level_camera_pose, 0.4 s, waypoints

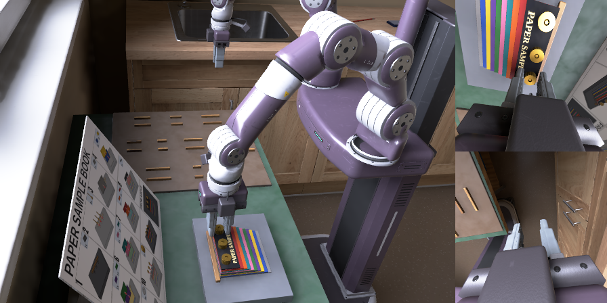R 18 613 1387, 0 100 -1, -19 1 98, 32. L 38 685 657, -1 100 0, -97 -1 -24, 26. Base. Camera 1555, 5 59 81, 100 -8 0
R505653597500600499481501598032 L510671414499600500403499476026 B500500500

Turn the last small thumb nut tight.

R504653597 L509671414499600499437499422001 B501500500
